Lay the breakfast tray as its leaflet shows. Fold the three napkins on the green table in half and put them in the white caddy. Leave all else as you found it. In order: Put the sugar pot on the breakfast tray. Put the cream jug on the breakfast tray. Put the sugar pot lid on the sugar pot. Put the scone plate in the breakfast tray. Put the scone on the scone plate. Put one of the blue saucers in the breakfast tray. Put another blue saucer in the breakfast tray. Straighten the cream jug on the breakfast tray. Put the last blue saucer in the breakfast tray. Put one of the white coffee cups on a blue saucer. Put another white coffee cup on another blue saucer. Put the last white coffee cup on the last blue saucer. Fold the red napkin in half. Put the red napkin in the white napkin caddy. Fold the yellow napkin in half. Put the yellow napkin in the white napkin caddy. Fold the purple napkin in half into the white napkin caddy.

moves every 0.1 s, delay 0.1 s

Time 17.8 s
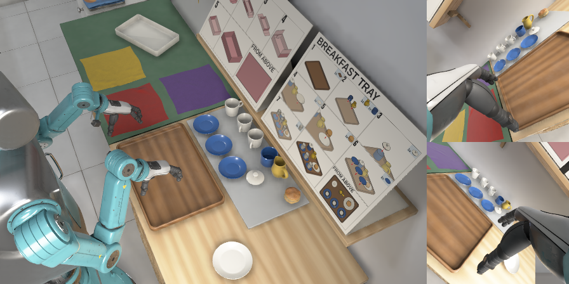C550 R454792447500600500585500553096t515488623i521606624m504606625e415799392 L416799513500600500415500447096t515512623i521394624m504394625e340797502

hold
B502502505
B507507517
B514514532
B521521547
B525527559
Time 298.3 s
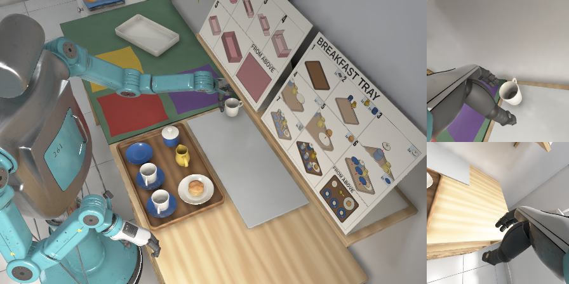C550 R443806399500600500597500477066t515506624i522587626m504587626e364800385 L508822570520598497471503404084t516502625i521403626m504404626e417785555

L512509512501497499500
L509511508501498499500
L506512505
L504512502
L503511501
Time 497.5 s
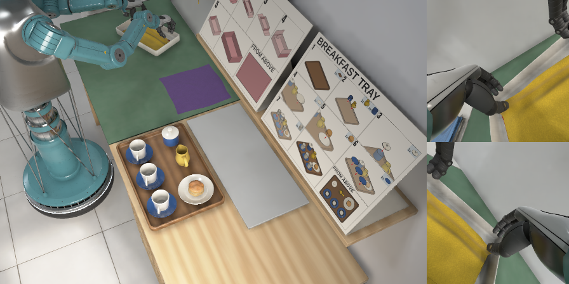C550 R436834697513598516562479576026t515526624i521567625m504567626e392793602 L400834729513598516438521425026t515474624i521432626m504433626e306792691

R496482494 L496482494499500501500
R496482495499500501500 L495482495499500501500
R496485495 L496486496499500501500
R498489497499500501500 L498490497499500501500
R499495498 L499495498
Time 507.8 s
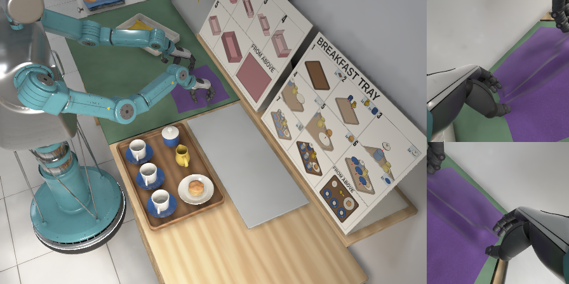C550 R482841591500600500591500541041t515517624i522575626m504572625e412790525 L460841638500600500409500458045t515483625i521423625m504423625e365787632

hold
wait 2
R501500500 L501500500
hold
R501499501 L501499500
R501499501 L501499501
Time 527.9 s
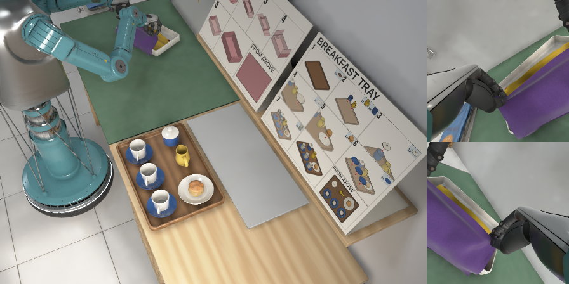C550 R422826685509599511563486577000t513539623i524547625m504557624e394798591 L385824718509599511437514424000t514463623i521452625m504448623e294795697

R508508510 L509509512501500499500
R508507510501500499500 L509509511
R508507510 L509508511501500499500
R508507509502500499500 L509508510502500499500
R508507509502500499500 L508508510
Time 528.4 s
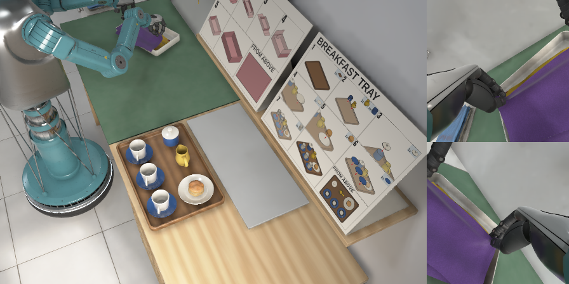C550 R427830691510599512563484576000t513539623i524547625m504557624e394797595 L391829724510599513437516424000t514463623i521452625m504448623e297793696

R508507508 L508509510501500499500
R507506508501500499500 L508508510501500498500
R506506508501500499500 L507508509
R506505507501500499500 L506507508501500499500
R506505507501500499500 L506507507
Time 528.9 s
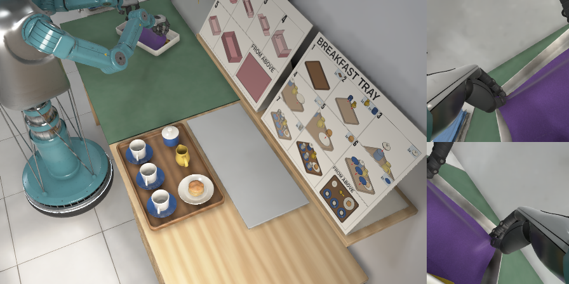C550 R431834696512598515562481576000t513539623i524547625m504557624e393795599 L395833730512598515438519424000t514463623i521452625m504448623e301792695

R506505506 L505506507501500499500
R505505506 L505506506
R503503504501500500500 L504504505
R502502502 L503503503
R501501501
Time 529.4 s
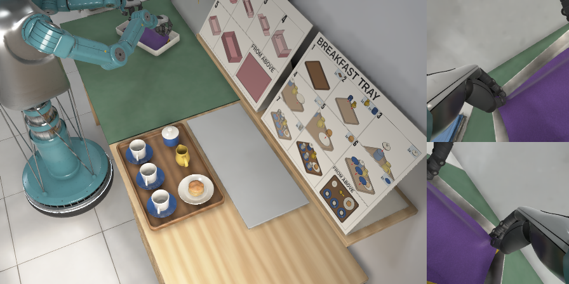C550 R433836699513598515562480576000t513539623i524547625m504557624e392793602 L398836733513598516438520424000t514463623i521452625m504448623e304790694

R501500501500500499500
hold
hold
hold
R500501500 L499502500
R500502500 L499503500
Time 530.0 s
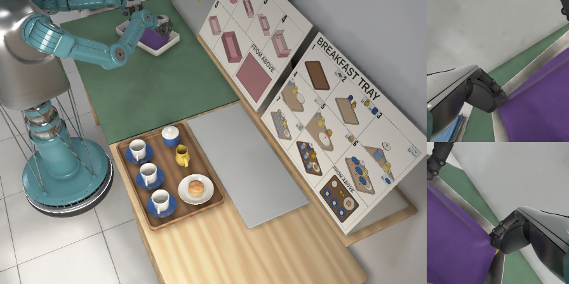C550 R434836699513598516562479576000t513539623i524547625m504557624e392793603 L398836733513598516438521424000t514463623i521452625m504448623e304790694

R500503500 L499505500
R500503500 L500506500
R500503500 L499506499501500500500
R500503501 L499506498
R500503501 L498505497
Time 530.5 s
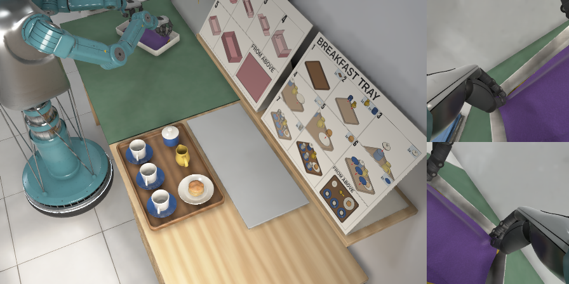C550 R434837699513598516562479576000t513539623i524547625m504557624e392793603 L398839733513598516438521424000t514463623i521452625m504448623e304791693

L497504496
R500501499 L495503495
L495502495
L497502496
L498502497
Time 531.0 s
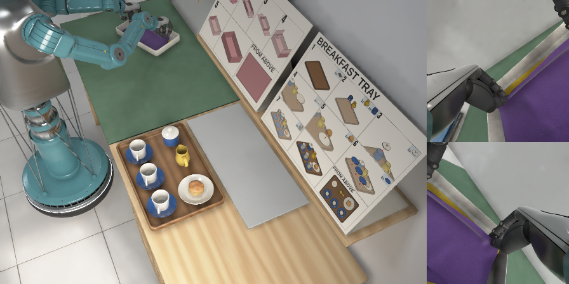C550 R434839699513598516562479576000t513539623i524547625m504557624e392793603 L396841731513598517438521425000t514463623i521452625m504448623e302793693

R500501500
hold
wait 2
Rt503509498i496492497m500500499 L500499501t502490497i499509496m500499500
R501499501t503500500i498502500m500505501 L501499501t502498499i500498500m500493501
R502499502t503490501i499515501m500509501 L501499502t501508501i500481502m500487502
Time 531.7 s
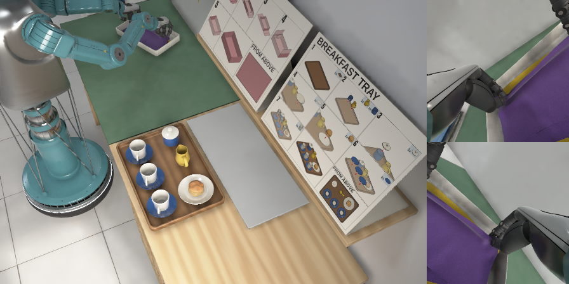C550 R434839699513598516562479576000t513539623i524547625m504557624e392793603 L396841730513598517438521425000t514463623i521452625m504447623e301793692

R502499502t503487502i500519501m500510502 L502499502t501511501i500481501m500486502
R502499502t502488502i499520500 L502499502499499500500t500511502i500483500
R502499502500500501500t500494501i499511500 L502498502t500506501i500493499
R502498502t500498500 L502498502
R502497502 L502497502
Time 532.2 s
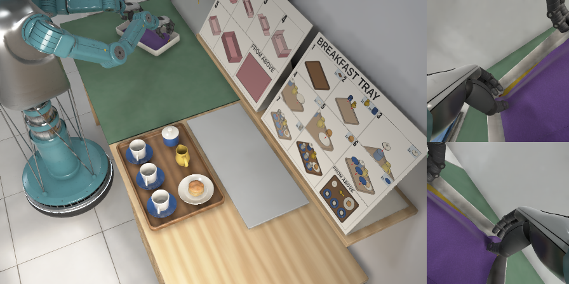C550 R435838700513598516562479576026t515526625i522567626m504568625e392792604 L396841731513598516438521424026t515473624i521433626m504432625e303792693

R501495502 L502494502
R501493502 L501492502
R501492502 L501490501
R501492501 L501490501
R500491500 L500489500e499496506
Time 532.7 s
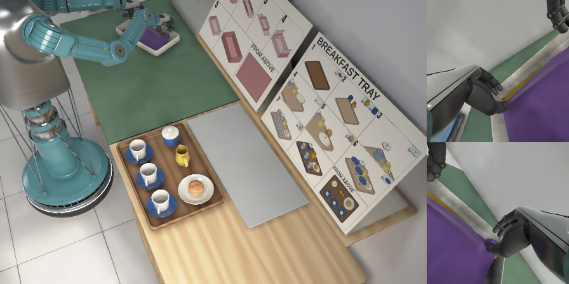C550 R435835701513598516562480576028t515526625i521569626m504568626e393791605 L397837732513598516439521424028t515475625i521431625m504432625e303791693

R500490498 L499489499
R497487496 L497486496
R495486494499500501500 L495484494499500501500
R494485493e506500492 L494483493
R494485492499500501500 L494483493499500501500
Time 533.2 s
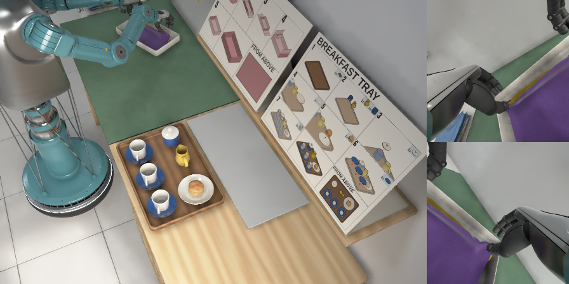C550 R434830700512598516562480576028t515526625i521569626m504568626e394791604 L396831731513598516438520424028t515475625i521431625m504432625e302791696

R494485492499500501500 L494483493499500501500
R494485493 L495483493499500501500
R495488495499500501500 L496487495499500501500
R496492496 L497491496499500501500
R499496498 L498495498
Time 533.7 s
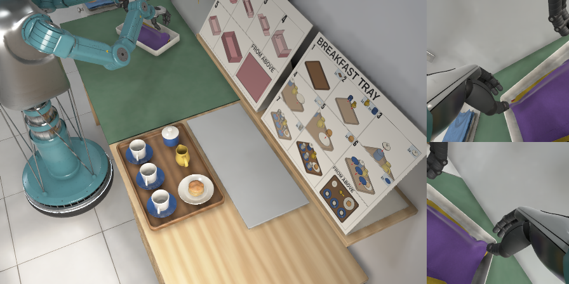C550 R431822696511598514563482576028t515526625i521569626m504568626e396791600 L393822727511598514438518424028t515475625i521431625m504432625e300790697

hold
hold
R500500500
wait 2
R500502500t500504500i500496500m500497500 L500503500t500496500i500502500m500503500
R500504499t500509500i500490500m500491500 L500506500t500490500i500508500m500509500
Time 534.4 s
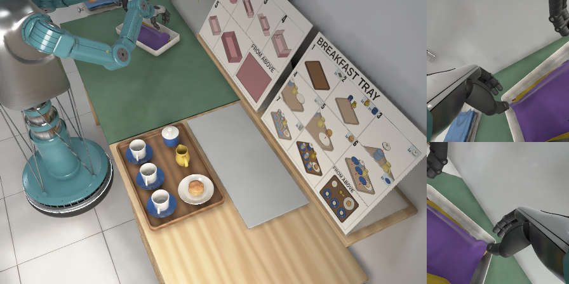C550 R431821695511598514563483576028t515526625i521569626m504568626e396791600 L393821727511598513438517423028t515475625i521431625m504432625e300790698

R500507499t500506500i500493500m500489500 L499510500t500494500i500511500m500511500
R500509498t500505500i500493500m500494500 L499512500t500494500i500507500m500506500
R500511498t500505500i500496500m500496500 L498515500t500495500i500505500m500504500
R501511498t500503499i500496499m500499499 L499515500500501500500t500495499i500501499m500501499
R501510498t501508497i499493497m500496498 L499514500t500498500i500502500m500501500
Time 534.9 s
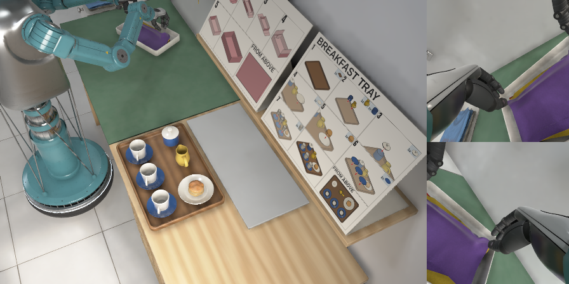C550 R431824695511598514563483576011t515533625i521559626m504559626e396793599 L392825727511598514438517423010t515467625i521441625m504441626e299792696

R501510498499500500500t500501500i500499500m500499500 L499513501t500499500m500501500
R500510498 L498514501
R500510499 L499514500
R501511499i500501500 L500513500
R501511500 L501511501
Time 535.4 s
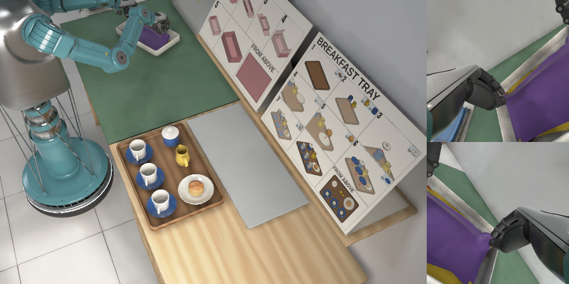C550 R431830694511599513562483576005t515537624i521556626m504557625e395794598 L392833727511598513437517424005t515463625i521443625m504443625e298794695

R501510502 L501510502
R502508503 L501509503
R504505505 L503506504
R505503506 L505502506
R506502508 L506500507
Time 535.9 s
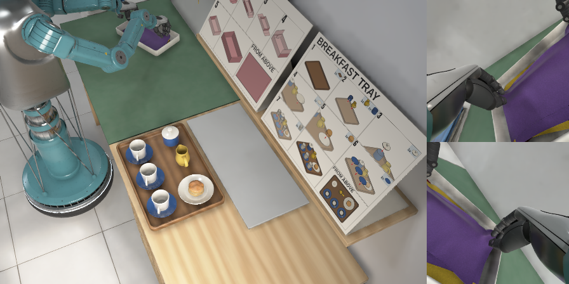C550 R432835695511599513563483576006t515536624i521557625m504557626e394794599 L393838728511599513437517424005t515463625i521443625m504443625e299794694

R507502507500500499500 L506500507
R506502507 L505501505
R504504506 L504502504
R504505505 L503503504
R504505504 L503503504
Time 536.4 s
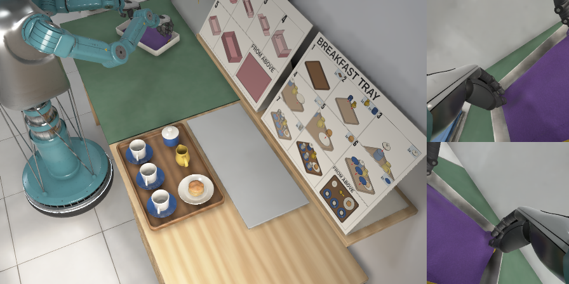C550 R435836699511599513562483576006t515536624i521557625m504557626e393791604 L395839731511599513437517424005t515463625i521443625m504443625e302792694

R503504504 L502503503
R502503503 L502502502
hold
R501501500
hold
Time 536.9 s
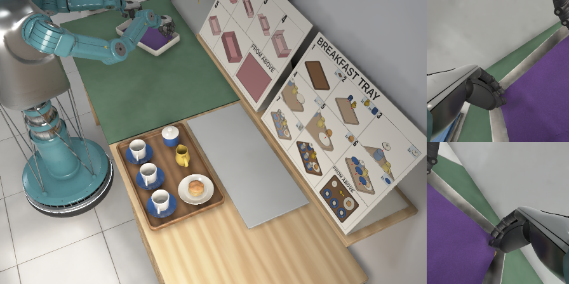C550 R437838700511599513562483576006t515536624i521557625m504557626e393790606 L396840733511598513437517424005t515463625i521443625m504443625e304791693

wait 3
R500501500 L500501500
R501503501 L500502500
R501504501 L500503500
R500504501 L500503500
R500503501 L500503500
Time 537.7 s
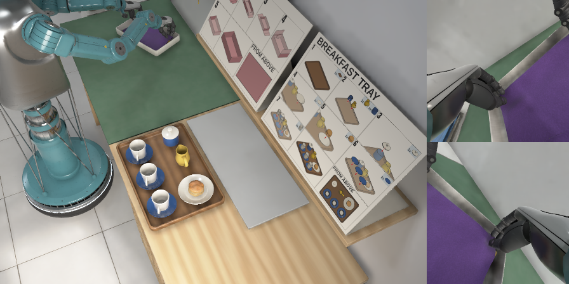C550 R437839700511599513562483576006t515536624i521557625m504557626e393789607 L396841733511598513437517424005t515463625i521443625m504443625e304791693

R500503501501500501500 L500502500
R500503501 L500502500
R500503500 L500502500
hold
hold
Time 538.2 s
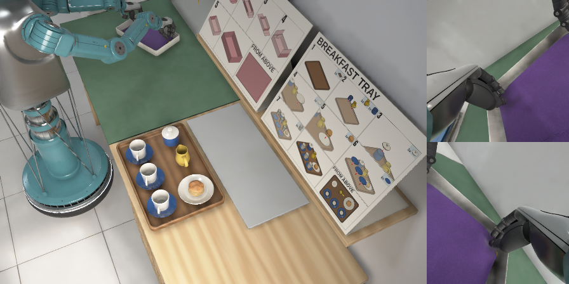C550 R437841701510598514563483576006t515536624i521557625m504557626e392789607 L396842733511598513437517424005t515463625i521443625m504443625e304791693

hold
R500501500
R500502500 L500501500
R500503500
R500504500499500499500 L500502501
R501504500 L500502501
R501503500 L500502500
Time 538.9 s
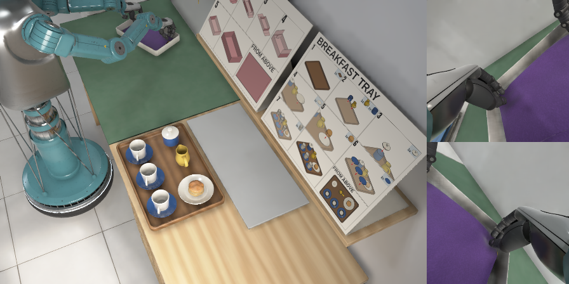C550 R437842701511598513562483576006t515536624i521557625m504557626e392789608 L396842733511598513437517424005t515463625i521443625m504443625e304791693

R500503499t500501500
hold
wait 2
Rt499499500
Rt499497500i500502500m500503500 Lt500503500i500497500m500497500
R501498500t499490500i500508500m500508500 L500498501t500508500i500490500m500492500
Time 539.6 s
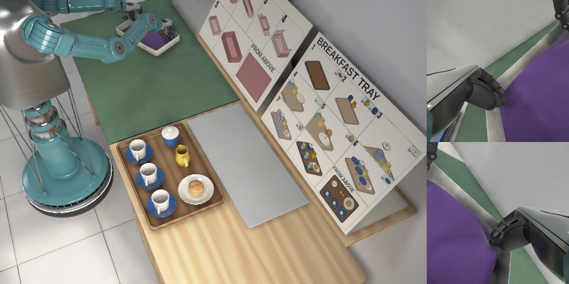C550 R437843701511599513562483576004t515538624i521557625m504557626e392789608 L396843733511598514437517424005t515463625i521443625m504443625e304791693

R501495500t500483500i500512500m500512500 L500496501t500512500i500484500m500488500
R501491500t500483499 L500491501t500510500i500486500
R500488500t500487499 L500488500499499500500i500495500e498497506
R500487500t500499500m500503500 L500487501i500501500e498496507
R500487499t500504501m500501500 L499487501e497497506
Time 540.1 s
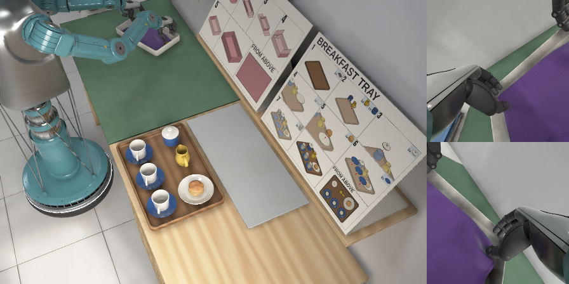C550 R437839700511598513562483576035t515519623i521569625m504569626e393789607 L396839733511599513438517423030t515475624i521428625m504431625e304791694

R499485498 L498485499
R498484496 L497483496
R495482493 L495482494
R493481492t500501500e506503487 L494481492
R492480491e507502487 L493480492
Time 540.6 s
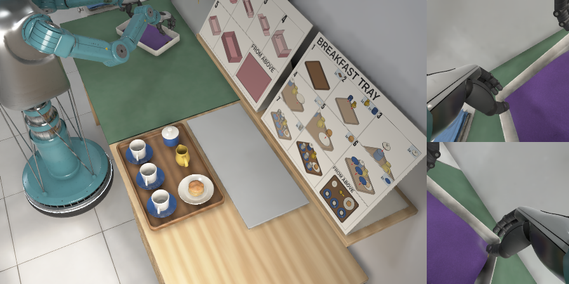C550 R436830698511598513562482576031t515524625i521569625m504569625e395790604 L395831731511599513438517423030t515475624i521430625m504431625e301790696

R492481491 L493480492
R494484492 L494484493500500500500
R496489495 L496489495
R498494498 L498495498
hold
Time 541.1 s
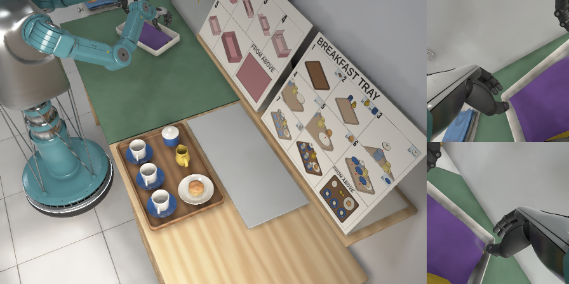C550 R433823695511598513562483576030t515524625i521569625m504569625e397791599 L392823728511599513438517423030t515475625i521430625m504431625e298791698

hold
R500500500
hold
R500500498t500495500i500505500m500505500 L499500499t500505500i500495500m500495500
R499499496501501500500t500489500i500511500m500511500 L498499499t500511500i500490500m500489500
R496497491t500485500i500516500m500515500 L497498497t500516500i500485500m500484500
R493496486500501500500t500482500i500517500m500517500 L495496495500501500500t500518500i500483500m500483500
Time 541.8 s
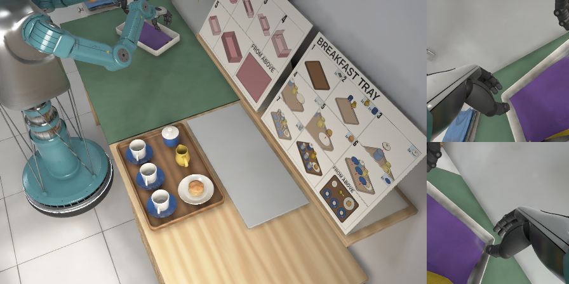C550 R433822694511598513563482576039t515520625i521574626m504574626e397792598 L391822728511599513438517423039t515480625i521426625m504426625e298791698

R491494480t500482500i500517500m500517500 L493495493t500518500i500482500m500482500
R489492476500502501500t500482500i500517500m500518500 L491493491500501500500t500518500i500483500m500482500
R488492474500502501500t500484498i500512499m500516499 L489492489500501500500t500516498i500488499m500484499
R487492473500502500500i500509498 L487491488500502500500i500491498
R488492473499502500500 L486491487
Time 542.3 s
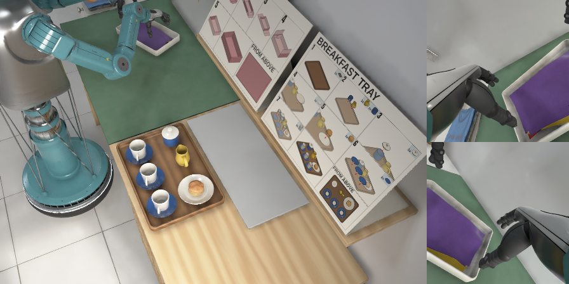C550 R428819685511598514565482574090t515495624i521600626m504599626e397796589 L388820724512598513437517424090t515505625i521400626m504401626e294793699

R487492473 L486490487500501500500m500499500
R487492473500502500500 L486490487500501501500
R488492472500502500500 L487490487500502501500e491500504
R488491472500502501500 L487490487
R488491473499502501500 L486491487500502500500
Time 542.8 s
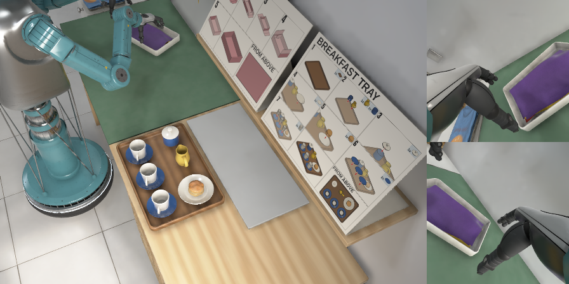C550 R421814669512598514567482572096t515488623i521604625m504606625e397800577 L380814717512598513435517426096t515512623i521394624m504394625e289795700

R488492473499502500500 L486491487
R488492473500502500500e502500480 L486490488500502500500
R487492473e502499480 L487490488
R487492473499502500500e500499481 L488491488500501501500
R488492475499502500500 L490493490500501501500
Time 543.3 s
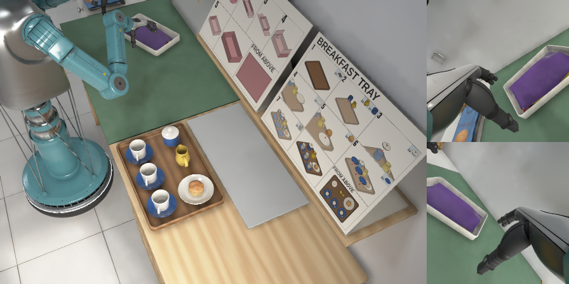C550 R415810655512598514569482570096t515488623i521604625m504606625e397801566 L373809710513598513433518428096t515512623i521394624m504394625e285796701

R490493478 L492495492
R493495483500501501500 L494497494
R495496489 L496497496
R497498494 L498498498
L499499499500501500500
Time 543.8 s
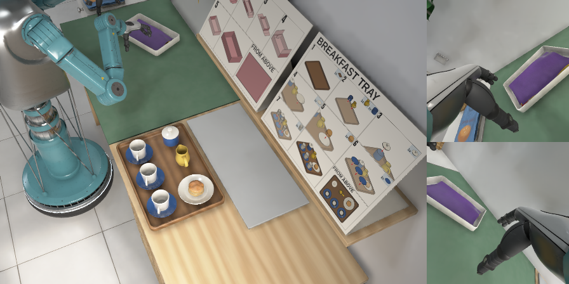C550 R410806645512598513571482568096t515488623i521604625m504606625e396800559 L369806706512598513432518429096t515512623i521394624m504394625e283796701

hold
hold
R500500500
hold
hold
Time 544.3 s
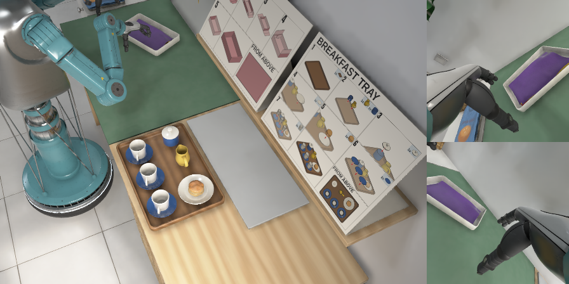C550 R410806644512598513571482568096t515488623i521604625m504606625e396800559 L369806706512598513431518430096t515512623i521394624m504394625e283796701

hold
hold
hold
hold
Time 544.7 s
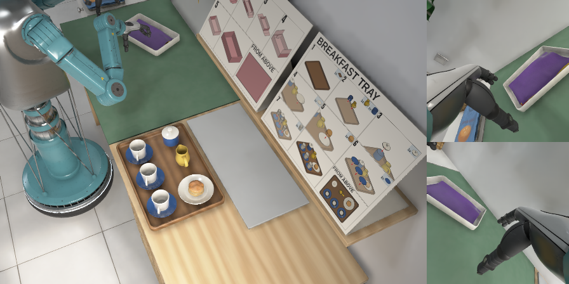C550 R410806644512598513571482568096t515488623i521604625m504606625e396800559 L369806706512598513431518430096t515512623i521394624m504394625e283796701

hold
hold
hold
hold
hold
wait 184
done
